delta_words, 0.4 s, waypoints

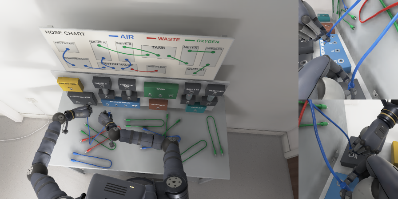R -263 1307 496, 18 63 76, -97 0 23, 2, tips 15 35 124, 16 58 126, 6 45 63, -10 43 56, -22 42 51. L -407 1339 555, 8 67 74, -99 0 11, 0, tips 16 -37 124, 16 -59 125, 7 -45 63, -10 -43 56, -22 -42 51. Base. Camera 1442, 0 91 42, 100 1 0

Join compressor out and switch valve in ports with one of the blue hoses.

R right 0 close 2t501515495i503484494m500500500r500500500l501500500 L away 6 close 1t502473487i506528486m500500500r500500500l500500500 B500500500
